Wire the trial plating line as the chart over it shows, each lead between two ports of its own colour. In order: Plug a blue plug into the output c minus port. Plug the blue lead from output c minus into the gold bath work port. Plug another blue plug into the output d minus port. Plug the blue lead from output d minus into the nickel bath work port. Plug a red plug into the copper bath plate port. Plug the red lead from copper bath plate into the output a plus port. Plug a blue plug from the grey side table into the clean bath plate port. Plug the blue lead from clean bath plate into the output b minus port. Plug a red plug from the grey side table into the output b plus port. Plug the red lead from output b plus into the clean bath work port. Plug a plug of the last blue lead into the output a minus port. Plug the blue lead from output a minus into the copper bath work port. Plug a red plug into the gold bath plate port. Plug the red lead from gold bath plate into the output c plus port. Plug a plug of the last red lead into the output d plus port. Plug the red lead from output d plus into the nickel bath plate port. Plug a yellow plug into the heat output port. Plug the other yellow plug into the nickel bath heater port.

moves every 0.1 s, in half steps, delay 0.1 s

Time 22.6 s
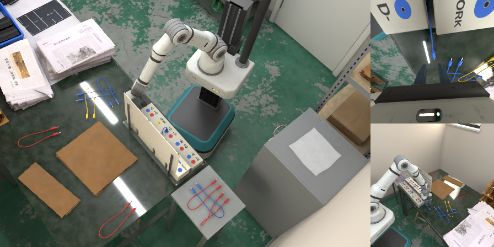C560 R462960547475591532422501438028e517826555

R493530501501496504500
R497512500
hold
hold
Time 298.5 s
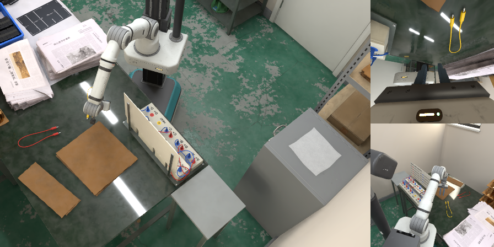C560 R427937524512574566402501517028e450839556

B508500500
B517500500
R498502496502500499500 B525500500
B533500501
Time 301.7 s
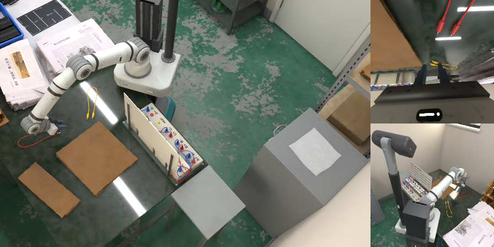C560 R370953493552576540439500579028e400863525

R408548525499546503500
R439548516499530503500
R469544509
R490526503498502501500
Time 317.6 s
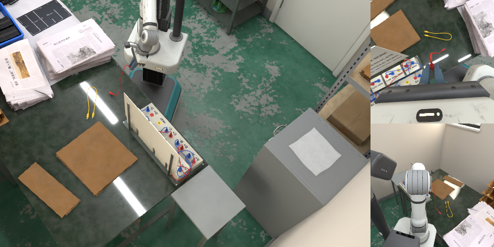C560 R468892545456589487469499595010e482797635

R578580445490486520500
R570588446490488520500
R559596447492488520500
R551602449490488520500
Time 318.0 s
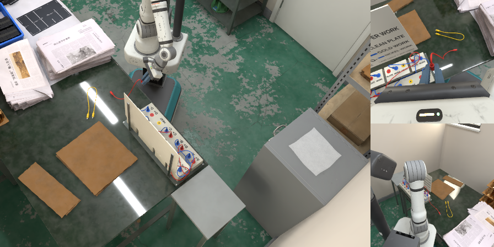C560 R483909534445580477461500592010e490800612

R548604452490488520500
R546606453490488520500
R544608452490488520500
R532608460490488516500
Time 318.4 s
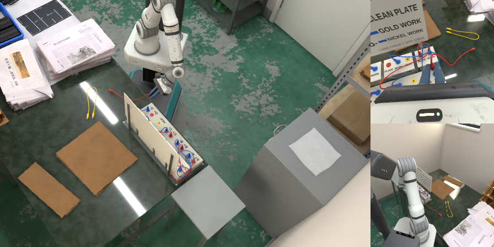C560 R492931524436569467454500589010e506811588

R522604472492490511500
R511586486
R504562494499498503500
R499532498
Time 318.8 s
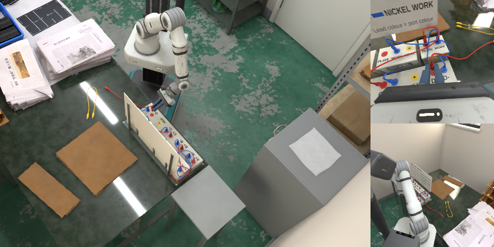C560 R495948521433564462451500587010e517824573

hold
hold
hold
hold
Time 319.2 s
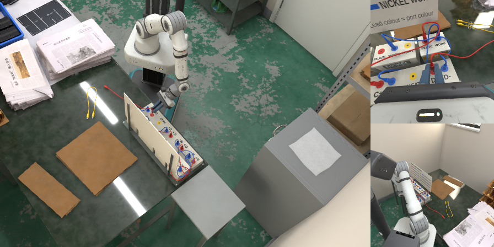C560 R495950521433564462450500587010e517825572

hold
hold
hold
hold
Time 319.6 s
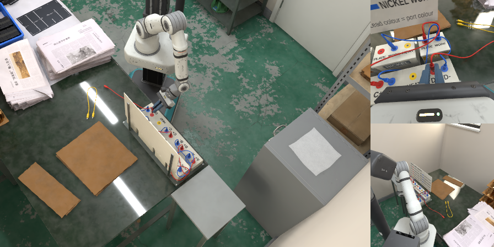C560 R495950521433564462450500587010e517825572

hold
hold
hold
hold
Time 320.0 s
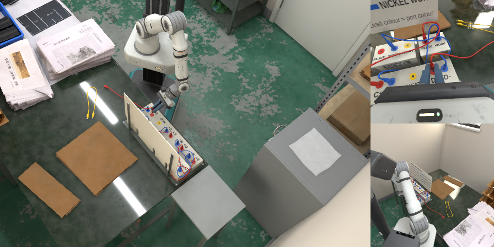C560 R495950521433564462450500587010e517825572

hold
R500502500
R498510501
R497518499
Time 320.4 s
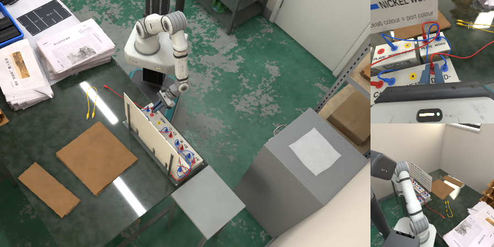C560 R495951521433564462450500587010e518826572

R497518499
R497514499
R500510500
R500510500
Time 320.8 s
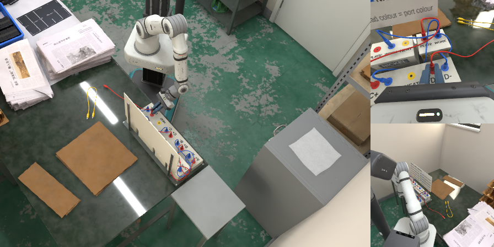C560 R495954520433564462450500587010e518828570

R500512500
R500512500
R500514500
R500518500
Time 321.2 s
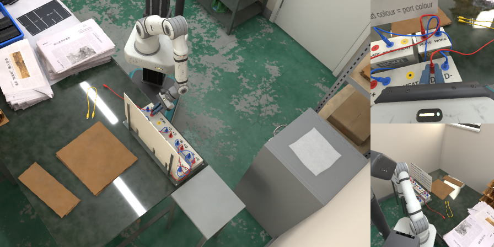C560 R495956520433564462450500587010e519830568

R500518500
R500522500
R500522500
R500512500
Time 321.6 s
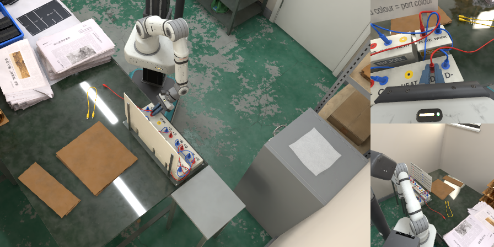C560 R495958520432562461450500587010e521832567

R500508500
R500504500
R500500500
R500498500
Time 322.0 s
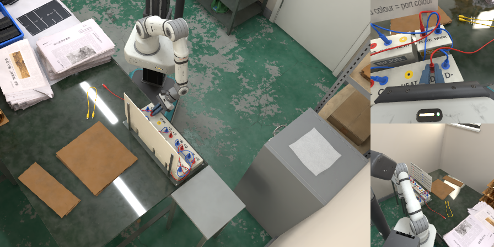C560 R495958520433563462450500587010e520831567

hold
hold
R501498502500500500515
R500498500
hold
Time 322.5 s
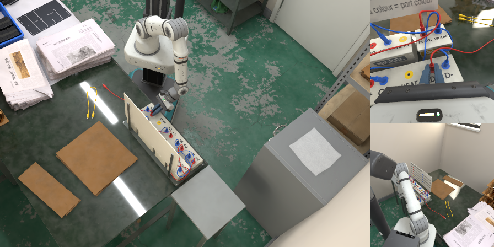C560 R494958520433564462450500587014e520831567

R500500500
hold
hold
R504490505
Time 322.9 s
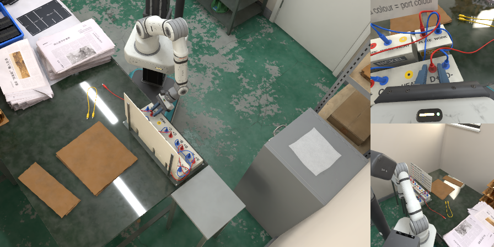C560 R494957520433564462450500587025e520831567

R513472509
R523444516502498495500
R530418521506496488500
R526410532514488478500
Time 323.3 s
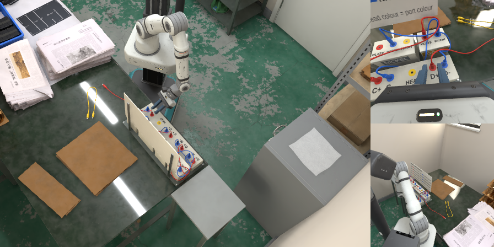C560 R499947523436567462449500586025e517822576

R512416543522478467500
R496430551526472463500
R488438554529466464500
R488448553529466468500
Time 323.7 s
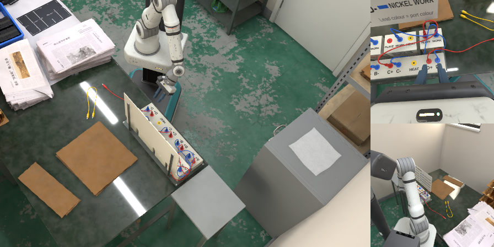C560 R499932533461586466434500575025e499804600

R488456548527468474500
R483466544524472477500
R480472541526474481500
R472478543527474482500
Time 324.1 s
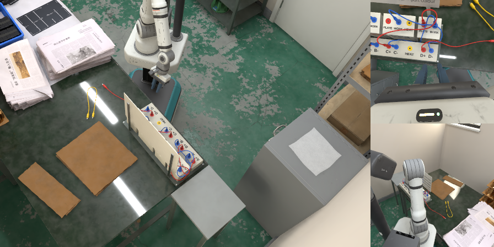C560 R496924542483596476420500560025e487799616

R465484542529472482500
R452496543530466483500
R436512542530460483500
R419530544526452490500
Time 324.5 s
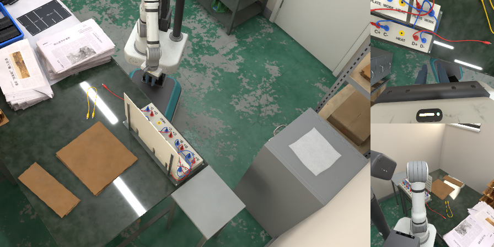C560 R486923551498600494408501540025e483798620

R404546540513446496500
R397554539504442500500
R392558539501440502500
R398556536508442503500
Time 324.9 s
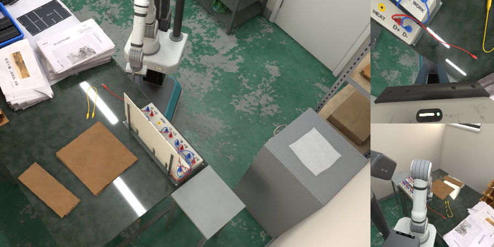C560 R466933558502600500400502502025e478799612

R407552534520448506500
R415546530534452510500
R420542527540454514500
R421540525541456516500
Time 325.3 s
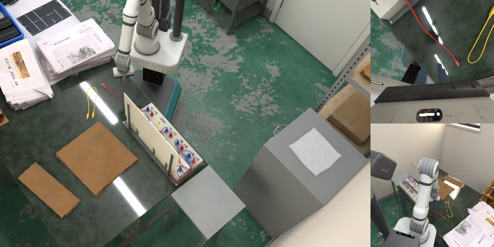C560 R448943565495598519405501469025e468805597

R424538526541458520500
R424538526540458523503
R425540523539458526500
R423544524536460529500
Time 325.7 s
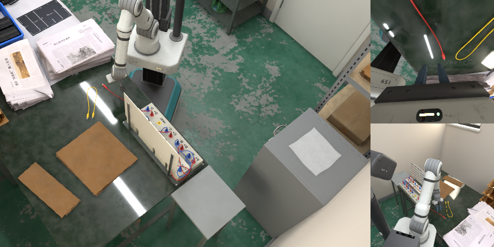C560 R432951570473587541418501443027e462814581

R425552523535466532500
R437554517528474526500
R460552508518484518500
R481538502
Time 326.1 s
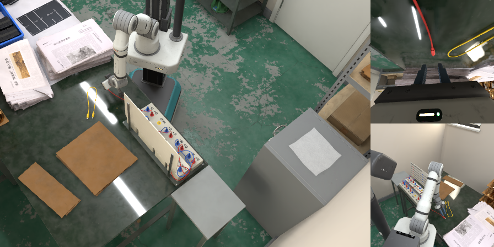C560 R420961574452572550429501430028e456828565

hold
R499504498
hold
hold
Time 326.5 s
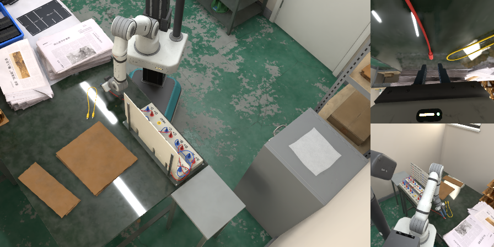C560 R419964574450571550430500429028e455830562

R502512499501500502495
R504526500
R504532498501500502500
R504528498
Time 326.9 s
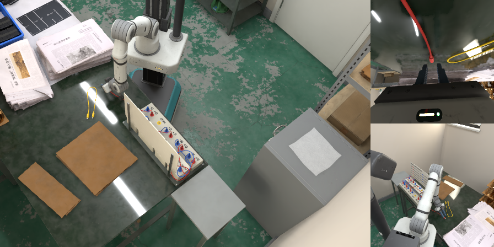C560 R420968574450570550429500429023e455834559

R502522499
R500516500
hold
hold
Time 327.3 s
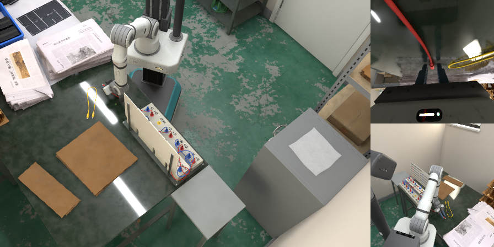C560 R420971574450570550429500429023e454837557

hold
R500500500500500500477
hold
hold
hold
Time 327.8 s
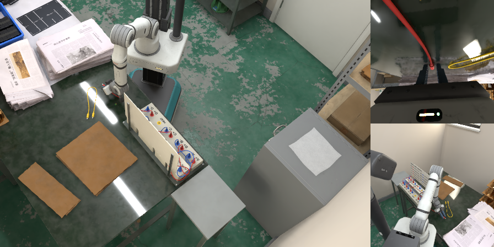C560 R420971574450570550429500429012e454837557

hold
hold
R500496500
R501488502
R501478502
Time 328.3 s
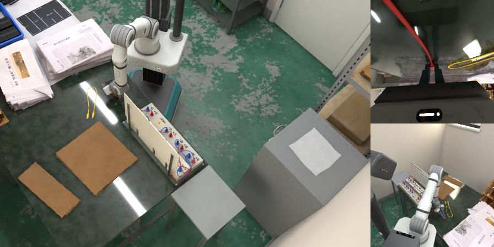C560 R420971574450570550429500429011e454837557

R500468500
R500464500
R500468500
R501478502
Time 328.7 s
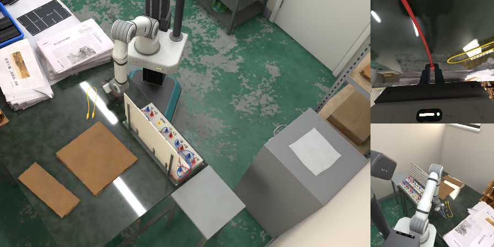C560 R420965574450570550429500429011e456831562

hold
hold
hold
R514486489
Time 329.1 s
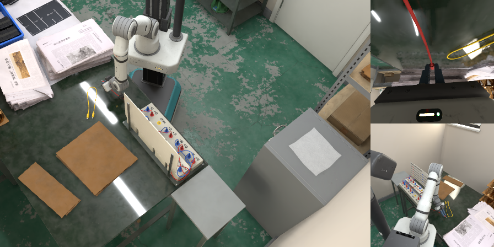C560 R420963574450570550429500429011e456830562

R533470477497502499500
R560448462492512493500
R576436455484522485500
R586430448475534481500
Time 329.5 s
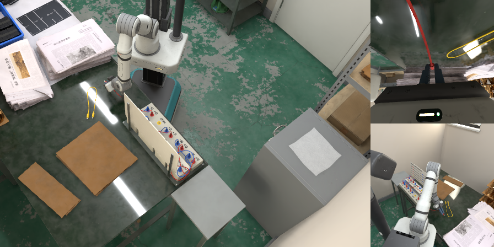C560 R428955569454574550426499433011e465821569

R588428447469542477500
R589428446465544477500
R588428444461544479500
R589430441460546482500
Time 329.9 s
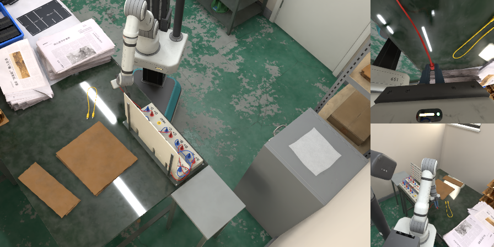C560 R446941558478589541410499456011e472809586

R589436437459546484500
R590446430459546489500
R592456424456546492500
R591466416456544497500
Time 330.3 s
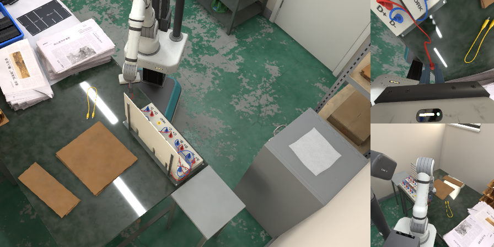C560 R465928545496598518401499486011e478803600

R589474413455544499500
R587482409456544501500
R584486411458544505500
R576488413461542507500
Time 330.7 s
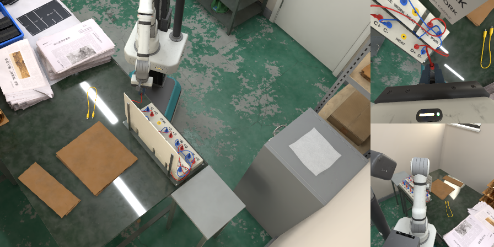C560 R483924528497599489402499518011e484802603

R566492415462538509500
R552500415466536512500
R542504411469534513500
R533512402468536516500
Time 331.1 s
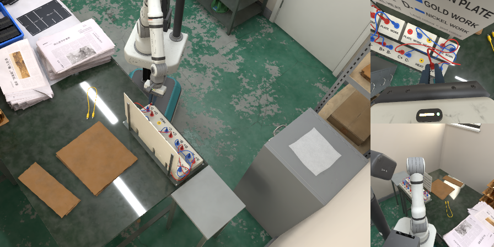C560 R496923511483593468410499543011e491805595

R524518393468538520500
R517526383467540525500
R511534379468540526500
R506550393473534522500
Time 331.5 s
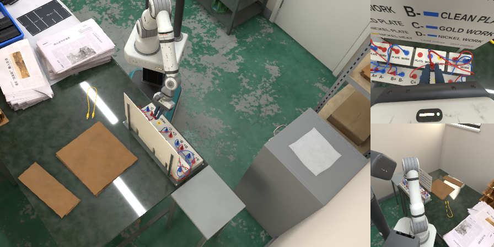C560 R500927489460581457425498566011e503817575

R503562414480524519500
R500564449489512510500
R499554479495504504500
R496530497
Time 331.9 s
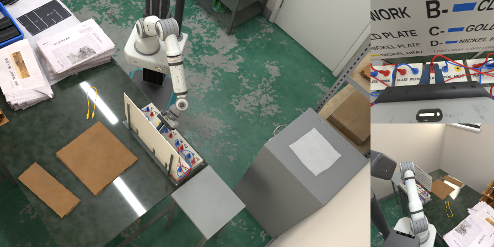C560 R501939474446571455436500577011e510832562

hold
hold
hold
R498510501
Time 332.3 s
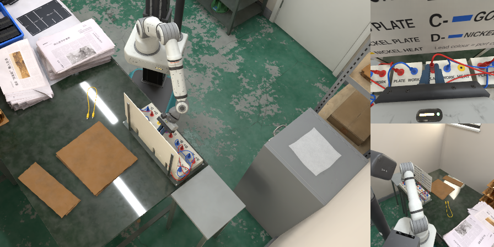C560 R501942474446571455436500577011e510832561

R497518499
R497518499
R499512498
R500508500
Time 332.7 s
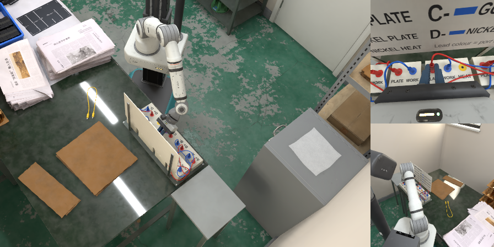C560 R500945474445571455436499577011e510834559

R500510500
R500512500
R501512502
R500514500
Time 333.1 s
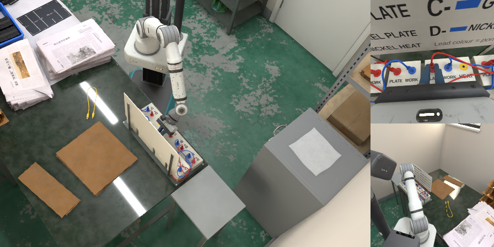C560 R501946474445570455436500577011e511835559

R500520500
R500522500
R500524500
hold
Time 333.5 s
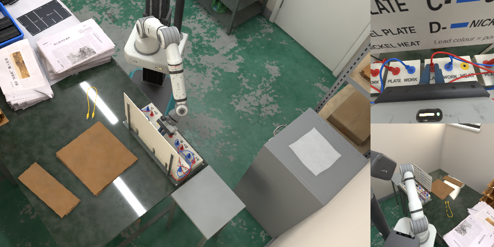C560 R501949474445570454436500577011e511837557

hold
R500510500
R500504500
R500502500
R500500500
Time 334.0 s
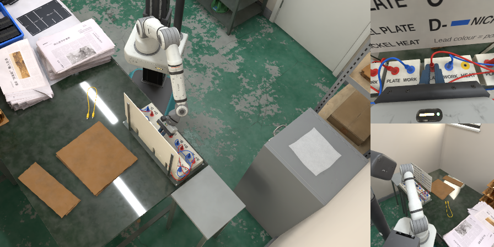C560 R501949474445570455436500577011e511837558

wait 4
R500502500
hold
R500510500
R500518500
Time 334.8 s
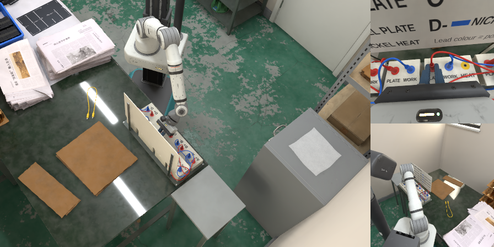C560 R501949474445570455436500577011e511837557

R498520501
R498518501
R498512501
R498506501
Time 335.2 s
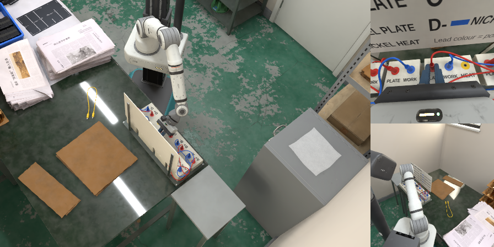C560 R501949474445569454436500577011e511837557

R500504500
R500502500
hold
hold
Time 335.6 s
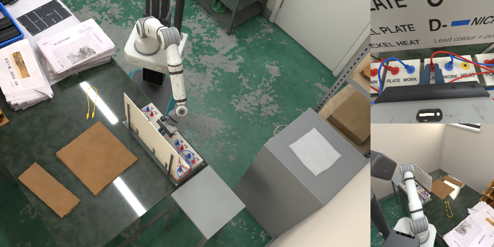C560 R501949474445570455436500577011e511837558

R500502500500500500514
hold
hold
hold
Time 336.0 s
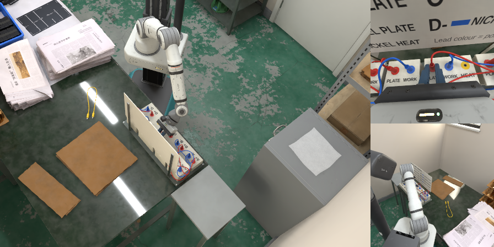C560 R501949474445570455436500577022e511837557

hold
hold
R503488505
R510470511
R518444518501502497500
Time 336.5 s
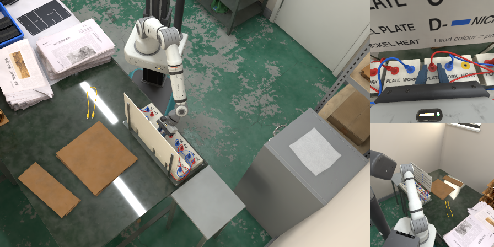C560 R501948474445570455436500577025e511835559

R526418525501504497500
R512416548505512493500
R485438580511524486500
R460466597515538480500
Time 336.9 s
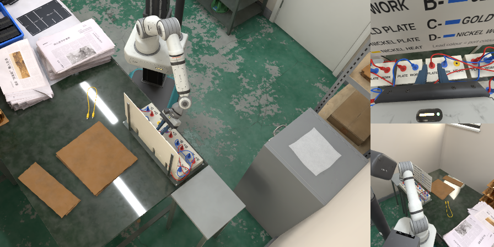C560 R504933482446573459440500580025e509824570

R450488599516546474500
R451498597515548471500
R450502595511550468500
R450502595509550467500
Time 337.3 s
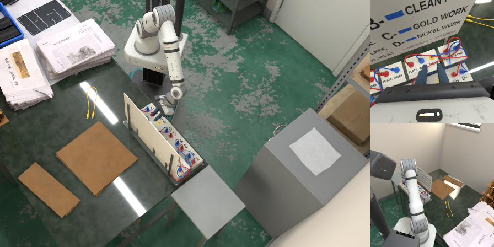C560 R494930502452586483468500595025e500815578

R450502595507550468500
R450502595504550467500
R450502595501548466500
R450500595500548467500
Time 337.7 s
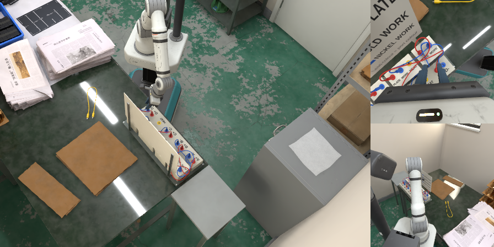C560 R484930521470596500502500600025e489808588

R452500594496548469500
R451500592491548469500
R450502591490548469500
R441506580488548470500
